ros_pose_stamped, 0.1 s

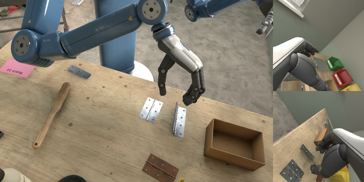R 678 -122 109, 34 -28 -90, 63 77 0, 56, tips 21 28 176, 30 105 178, 6 105 178, -18 106 173, -39 109 155. L 707 262 256, 65 -72 -24, -75 -66 -1, 136, tips 21 15 175, 30 -148 177, 6 -149 178, -18 -150 173, -40 -147 146. Camera 967 -446 631, -53 32 -79, 44 90 7
right_pose: {position: {x: 0.6780, y: -0.1217, z: 0.1091}, orientation: {x: 0.327, y: 0.917, z: -0.078, w: 0.213}}
right_gripper: {position: 0.0562}
right_thumb: {thumb_x: 0.0213, thumb_y: 0.0277, thumb_z: 0.1761}
right_index: {index_x: 0.0296, index_y: 0.1054, index_z: 0.1779}
right_middle: {middle_x: 0.0058, middle_y: 0.1050, middle_z: 0.1779}
right_ring: {ring_x: -0.0176, ring_y: 0.1064, ring_z: 0.1727}
right_little: {little_x: -0.0392, little_y: 0.1086, little_z: 0.1551}
left_pose: {position: {x: 0.7069, y: 0.2616, z: 0.2562}, orientation: {x: 0.717, y: -0.324, z: 0.564, w: 0.251}}
left_gripper: {position: 0.1363}
left_thumb: {thumb_x: 0.0213, thumb_y: 0.0154, thumb_z: 0.1753}
left_index: {index_x: 0.0299, index_y: -0.1484, index_z: 0.1770}
left_middle: {middle_x: 0.0057, middle_y: -0.1490, middle_z: 0.1779}
left_ring: {ring_x: -0.0178, ring_y: -0.1499, ring_z: 0.1726}
left_little: {little_x: -0.0399, little_y: -0.1471, little_z: 0.1458}

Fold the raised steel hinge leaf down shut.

right_pose: {position: {x: 0.6781, y: -0.1202, z: 0.1020}, orientation: {x: 0.330, y: 0.917, z: -0.069, w: 0.212}}
right_gripper: {position: 0.0542}
right_thumb: {thumb_x: 0.0213, thumb_y: 0.0287, thumb_z: 0.1761}
right_index: {index_x: 0.0296, index_y: 0.1034, index_z: 0.1779}
right_middle: {middle_x: 0.0058, middle_y: 0.1030, middle_z: 0.1779}
right_ring: {ring_x: -0.0176, ring_y: 0.1044, ring_z: 0.1727}
right_little: {little_x: -0.0392, little_y: 0.1066, little_z: 0.1551}
left_pose: {position: {x: 0.7068, y: 0.2615, z: 0.2563}, orientation: {x: 0.717, y: -0.324, z: 0.564, w: 0.250}}
